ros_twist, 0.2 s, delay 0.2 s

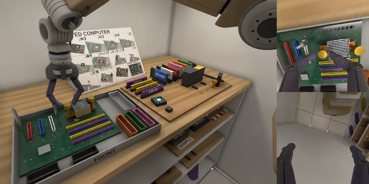R 404 -243 379, 0 0 -100, 0 100 0, 126, tips 0 -74 146, 0 74 147. L -145 758 80, -5 6 -100, 91 -40 -7, 29, tips 0 22 146, 0 -23 147. Base. Camera -356 288 378, 70 53 -49, 61 -79 2

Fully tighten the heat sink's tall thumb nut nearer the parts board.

right_twist: {linear: {x: -0.002, y: 0.000, z: 0.001}, angular: {x: 0.00, y: 0.00, z: 0.00}}
right_gripper: {position: 0.126}
right_thumb: {thumb_x: 0.000, thumb_y: 0.000, thumb_z: 0.000}
right_index: {index_x: 0.000, index_y: 0.000, index_z: 0.000}
left_twist: {linear: {x: -0.002, y: 0.003, z: 0.009}, angular: {x: -0.02, y: -0.06, z: 0.00}}
left_gripper: {position: 0.030}
left_thumb: {thumb_x: 0.000, thumb_y: 0.000, thumb_z: 0.000}
left_index: {index_x: 0.000, index_y: 0.000, index_z: 0.000}
cmd_vel: {linear: {x: 0.000, y: 0.000}, angular: {z: 0.00}}
